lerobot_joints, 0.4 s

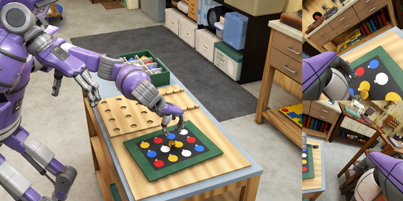R joints 137 54 -50 100 -100 113 -141, 489 -272 408, 0 0 -100, 100 0 0, 96, tips 15 -12 123, 21 106 124, 4 106 125, -13 107 122. L joints 112 0 -72 52 33 -103 93, 672 38 100, -1 1 -100, -63 -78 0, 36, tips 15 -22 124, 24 -72 125, 6 -72 125, -10 -40 66. Torso joints 348. Base. Camera 883 -884 825, -25 81 -53, 96 29 -2
{"right_j1.pos": 136.6, "right_j2.pos": 54.0, "right_j3.pos": -49.7, "right_j4.pos": 99.7, "right_j5.pos": -100.1, "right_j6.pos": 113.1, "right_j7.pos": -141.0, "right_grip.pos": 100, "right_thumb_x.pos": 15.0, "right_thumb_y.pos": -12.0, "right_thumb_z.pos": 123.1, "right_index_x.pos": 21.1, "right_index_y.pos": 105.6, "right_index_z.pos": 124.2, "right_middle_x.pos": 4.0, "right_middle_y.pos": 106.3, "right_middle_z.pos": 125.3, "right_ring_x.pos": -12.5, "right_ring_y.pos": 106.7, "right_ring_z.pos": 121.6, "left_j1.pos": 112.0, "left_j2.pos": -0.2, "left_j3.pos": -71.9, "left_j4.pos": 52.0, "left_j5.pos": 33.4, "left_j6.pos": -102.9, "left_j7.pos": 93.0, "left_grip.pos": 37, "left_thumb_x.pos": 15.2, "left_thumb_y.pos": -21.7, "left_thumb_z.pos": 124.1, "left_index_x.pos": 23.7, "left_index_y.pos": -72.4, "left_index_z.pos": 125.2, "left_middle_x.pos": 6.4, "left_middle_y.pos": -72.4, "left_middle_z.pos": 125.1, "left_ring_x.pos": -9.9, "left_ring_y.pos": -40.5, "left_ring_z.pos": 66.3, "t1.pos": 347.9, "forward.pos": 0.0, "left.pos": 0.0, "turn_left.pos": 0.0}

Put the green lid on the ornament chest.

{"right_j1.pos": 136.6, "right_j2.pos": 54.0, "right_j3.pos": -49.7, "right_j4.pos": 99.7, "right_j5.pos": -100.0, "right_j6.pos": 113.1, "right_j7.pos": -141.0, "right_grip.pos": 100, "right_thumb_x.pos": 14.9, "right_thumb_y.pos": -12.0, "right_thumb_z.pos": 123.1, "right_index_x.pos": 21.1, "right_index_y.pos": 105.6, "right_index_z.pos": 124.3, "right_middle_x.pos": 3.9, "right_middle_y.pos": 106.3, "right_middle_z.pos": 125.3, "right_ring_x.pos": -12.6, "right_ring_y.pos": 106.7, "right_ring_z.pos": 121.6, "left_j1.pos": 109.7, "left_j2.pos": -1.4, "left_j3.pos": -72.0, "left_j4.pos": 49.6, "left_j5.pos": 31.8, "left_j6.pos": -100.9, "left_j7.pos": 95.7, "left_grip.pos": 37, "left_thumb_x.pos": 15.3, "left_thumb_y.pos": -21.6, "left_thumb_z.pos": 124.1, "left_index_x.pos": 23.7, "left_index_y.pos": -72.4, "left_index_z.pos": 125.2, "left_middle_x.pos": 6.4, "left_middle_y.pos": -72.4, "left_middle_z.pos": 125.1, "left_ring_x.pos": -9.9, "left_ring_y.pos": -40.5, "left_ring_z.pos": 66.6, "t1.pos": 347.9, "forward.pos": 0.1, "left.pos": 0.0, "turn_left.pos": 0.0}
